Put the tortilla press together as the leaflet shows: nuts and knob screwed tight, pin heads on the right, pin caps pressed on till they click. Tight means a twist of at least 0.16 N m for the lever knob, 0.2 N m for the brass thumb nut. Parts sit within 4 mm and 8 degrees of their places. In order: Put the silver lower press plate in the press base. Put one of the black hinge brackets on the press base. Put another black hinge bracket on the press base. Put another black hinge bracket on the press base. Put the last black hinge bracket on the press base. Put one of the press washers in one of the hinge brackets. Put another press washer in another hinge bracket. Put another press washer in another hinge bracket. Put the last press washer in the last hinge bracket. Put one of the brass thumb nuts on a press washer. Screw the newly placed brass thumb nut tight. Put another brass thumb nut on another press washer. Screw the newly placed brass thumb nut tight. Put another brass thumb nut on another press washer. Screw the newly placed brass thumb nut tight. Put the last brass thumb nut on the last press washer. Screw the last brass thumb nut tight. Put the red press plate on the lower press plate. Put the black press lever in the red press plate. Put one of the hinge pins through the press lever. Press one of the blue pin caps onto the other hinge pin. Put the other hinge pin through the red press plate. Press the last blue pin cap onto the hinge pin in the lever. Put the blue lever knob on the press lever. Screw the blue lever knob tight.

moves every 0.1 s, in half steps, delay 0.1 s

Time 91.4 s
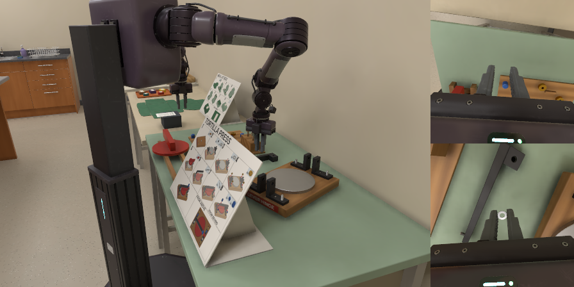C521 R547621548500600500577500436014e552507488 L452604659500600500594500534025e389497648

R597494437500540500500
R595492440501536499500
R585492445500530497500e496492475
R563494460499518499500e500492494
R540496477500506500500
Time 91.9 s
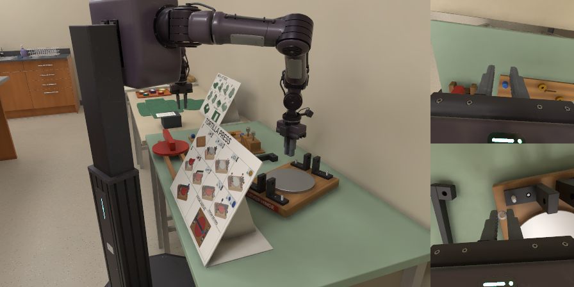C521 R571619533500600500555500416014e551505477 L452604659500600500594500534025e389497648

R518498486
hold
hold
hold
hold
hold
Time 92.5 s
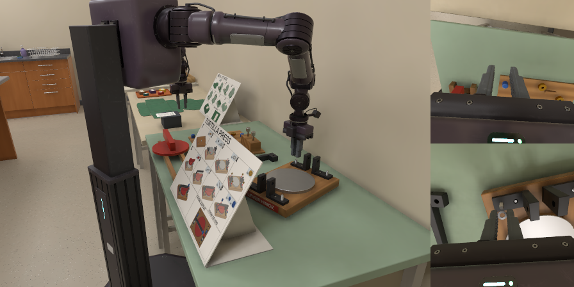C521 R574619532500600500554500416014e550505476 L452604659500600500594500534025e389497648

R496498502
hold
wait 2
R500500500
R501504501
R501508501
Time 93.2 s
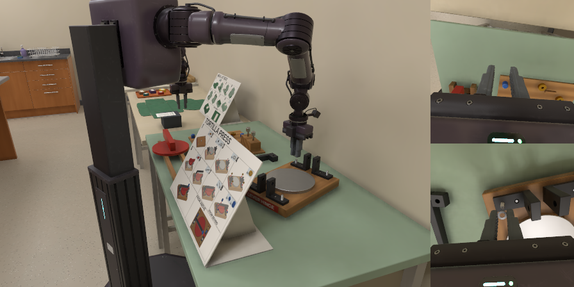C521 R574619532500600500554500416014e551505477 L452604659500600500594500534025e389497648

R503510500
R503510500
R501508501
R499508501
R499508499
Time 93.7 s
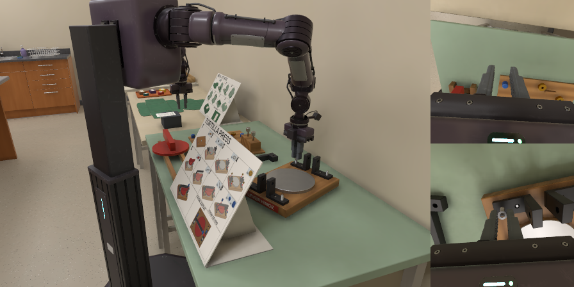C521 R575622533500600500554500416014e551507479 L452604659500600500594500534025e389497648

R499510499
R499510499
R499510499
R499510499
R497510500
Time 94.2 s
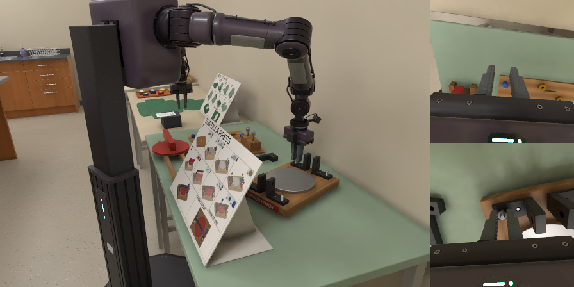C521 R575625533500600500554500416014e551508480 L452604659500600500594500534025e389497648

R497508500
R499506499
hold
hold
R499500499500500500510
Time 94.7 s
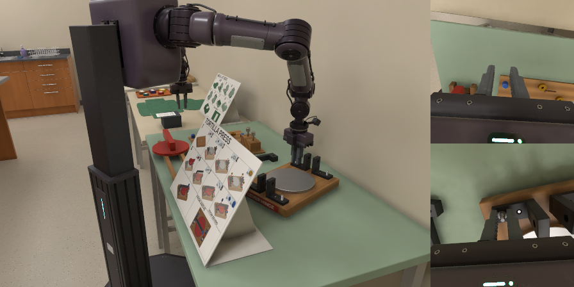C521 R575627533500600500554500416014e551509481 L452604659500600500594500534025e389497648

R499500499500500500508
hold
hold
R497500497
hold
hold
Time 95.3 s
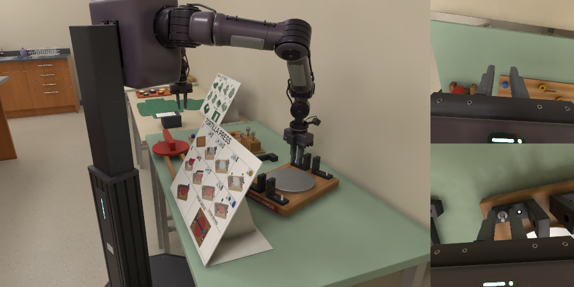C521 R575627533500600500554500416022e551509481 L452604659500600500594500534025e389497648

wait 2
R497484497
R496468499
R496460504
R489464509
R470478527500498500500
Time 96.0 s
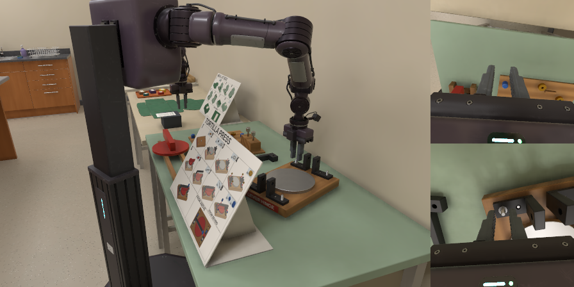C521 R574621533500600500554500416022e551506478 L452604659500600500594500534025e389497648

R450490549500494500500
R433500569500488500500e508506553
R423504579500482500500e508508566
R419504581500480500500e505512575
R418504579500480500500e501514579
